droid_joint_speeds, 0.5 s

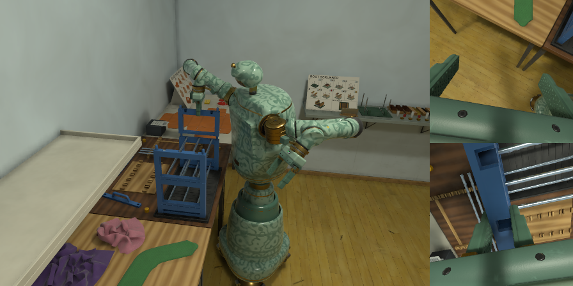R joints 135 43 -90 128 -91 114 -102, 322 -147 357, 0 0 -100, 49 87 0, 24. L joints 86 147 -63 130 140 -70 -9, 243 526 343, 63 0 -78, -18 -97 -15, 110. Torso joints 288. Base. Camera 819 1394 1004, -32 -83 -46, -94 35 2

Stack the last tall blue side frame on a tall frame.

[-0.10, 0.01, -0.03, 0.10, -0.07, -0.11, 0.11, 1.00, 0.00, 0.00, 0.00, 0.00, 0.00, 0.00, 0.00, 0.00, 0.000, 0.000, 0.000, 0.000]
